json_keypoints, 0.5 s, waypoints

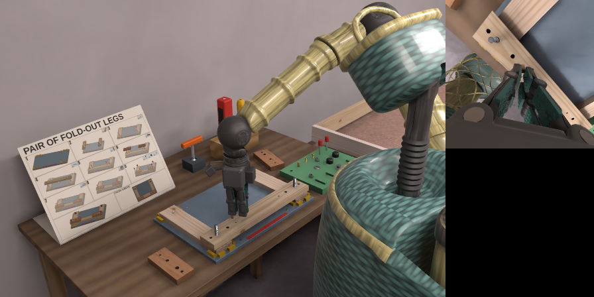R 523 71 106, 0 -1 -100, 67 -74 1, 7. Camera -418 644 862, 77 -44 -46, -52 -85 -5
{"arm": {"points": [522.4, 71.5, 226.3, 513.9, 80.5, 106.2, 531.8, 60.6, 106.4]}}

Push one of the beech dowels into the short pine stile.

{"arm": {"points": [512.2, 91.7, 216.4, 505.6, 99.2, 96.4, 519.0, 84.3, 96.4]}}
